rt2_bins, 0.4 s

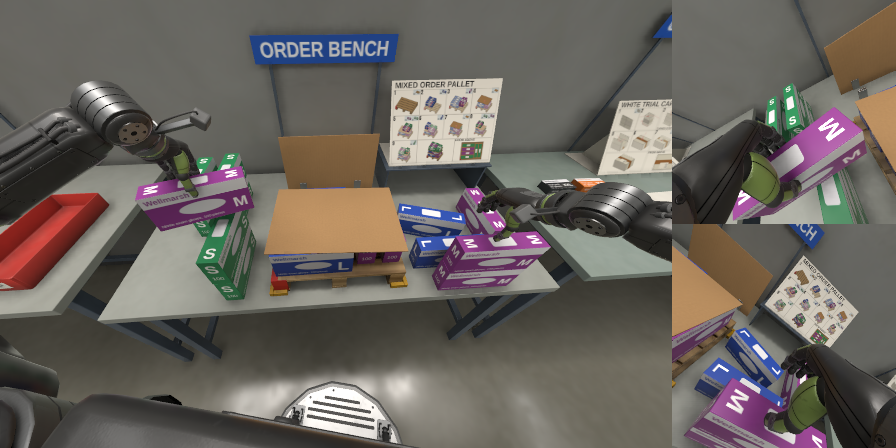R 532 -315 253, 19 2 -98, 96 21 19, 68, tips 15 5 124, 21 88 126, 4 88 125, -12 88 122, -28 91 109. L 480 403 334, -1 0 -100, -88 -48 1, 46, tips 16 -16 124, 21 -78 125, 4 -77 125, -13 -77 122, -27 -75 109. Base. Camera 102 12 656, 67 9 -73, 14 -99 0

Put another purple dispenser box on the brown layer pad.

0 118 89 128 123 159 128 75 128 128 128 128 128 128 128 128 128 128 128 128 128 128 128 146 53 125 127 127 114 171 128 128 128 128 128 128 128 128 128 128 128 128 128 128 128 128 128 128
